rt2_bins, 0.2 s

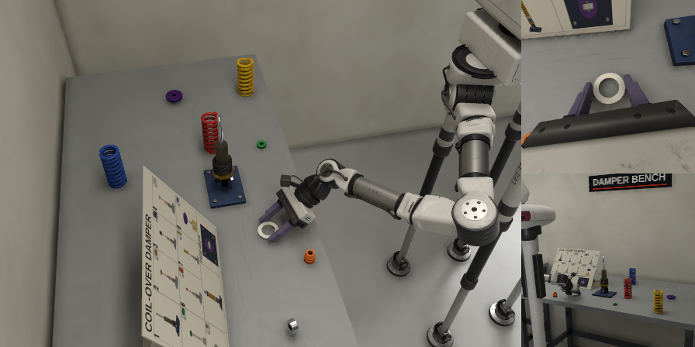R 777 43 796, 77 6 -63, 8 -100 0, 55. Base. Camera 1057 861 1937, -20 -65 -73, -95 30 0

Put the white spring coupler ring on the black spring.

0 128 128 132 128 128 128 152 128 128 128
